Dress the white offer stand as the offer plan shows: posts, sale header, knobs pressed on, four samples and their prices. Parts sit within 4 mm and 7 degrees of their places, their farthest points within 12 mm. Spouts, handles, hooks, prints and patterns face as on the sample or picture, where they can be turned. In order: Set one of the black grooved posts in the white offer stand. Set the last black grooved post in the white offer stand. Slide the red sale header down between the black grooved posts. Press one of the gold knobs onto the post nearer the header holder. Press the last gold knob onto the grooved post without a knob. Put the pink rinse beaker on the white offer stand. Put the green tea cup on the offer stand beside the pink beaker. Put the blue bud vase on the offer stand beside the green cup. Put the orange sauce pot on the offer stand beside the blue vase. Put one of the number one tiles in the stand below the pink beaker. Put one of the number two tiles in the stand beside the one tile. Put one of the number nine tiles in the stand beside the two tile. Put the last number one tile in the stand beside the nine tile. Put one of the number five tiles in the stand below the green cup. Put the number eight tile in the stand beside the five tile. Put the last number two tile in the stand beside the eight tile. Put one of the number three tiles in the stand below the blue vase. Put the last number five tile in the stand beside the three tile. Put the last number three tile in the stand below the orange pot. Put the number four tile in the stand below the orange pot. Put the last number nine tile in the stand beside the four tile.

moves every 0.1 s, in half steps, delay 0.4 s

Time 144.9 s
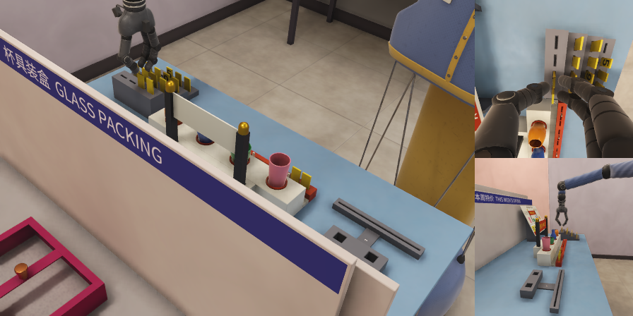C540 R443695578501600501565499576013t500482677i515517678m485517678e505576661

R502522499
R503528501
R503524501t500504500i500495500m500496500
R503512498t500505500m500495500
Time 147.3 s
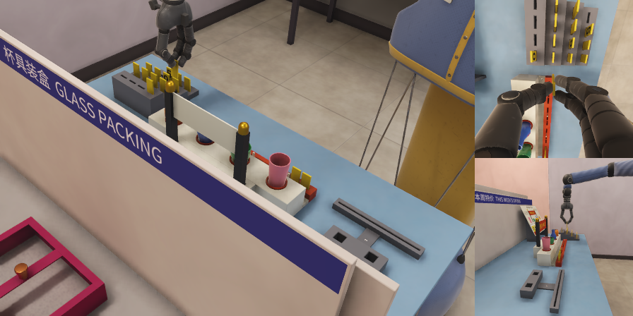C540 R471686573499600502565499576000t500488677i515510678m485511678e509572669

R583516428e482502437
R581518429e482506434
R577518430e483508431
R576518428e483512424
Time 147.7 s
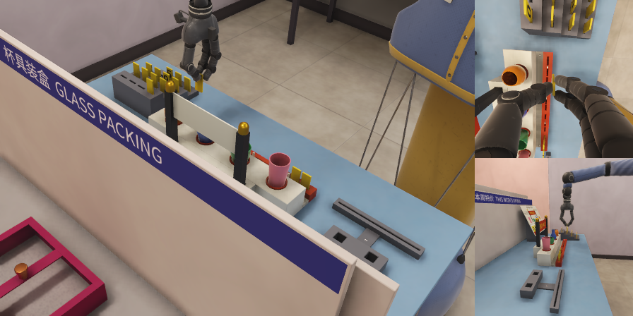C540 R489689559500600503565498576000t500488677i515510678m485511678e506571660

R576522428e485514419
R576524428e488512417
R573524427e491514413
R573526427499500498500e493520409
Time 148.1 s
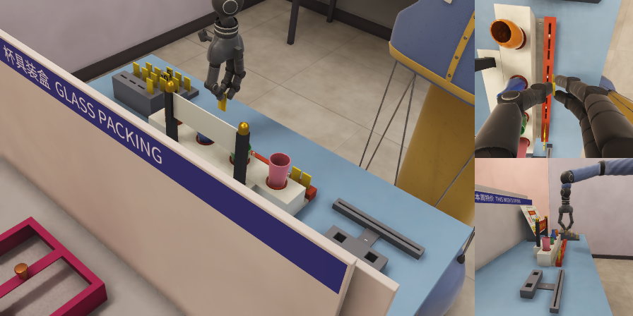C540 R506693543500600503566498576000t500488677i515510678m485511678e502570644

R572530428e497522407
R565530432
R557528439
R540524458
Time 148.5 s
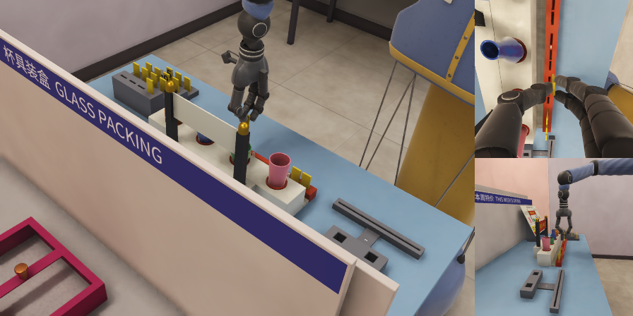C540 R522699526500600503565498576000t500488677i515510678m485511678e499572624

R524518477
R511508491
R506500499500500500500
hold
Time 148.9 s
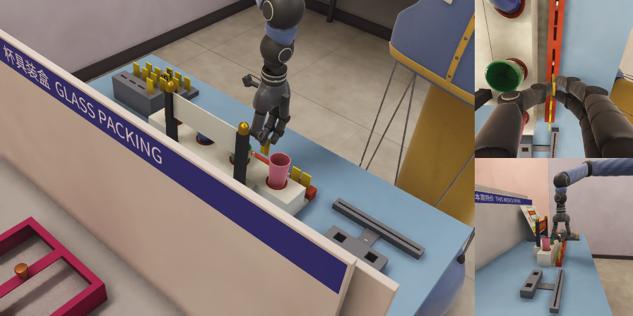C540 R535706512501600503565497576000t500488677i515510678m485511678e499576604

hold
R502498499
R502502499500504500500
R503506501500506500500
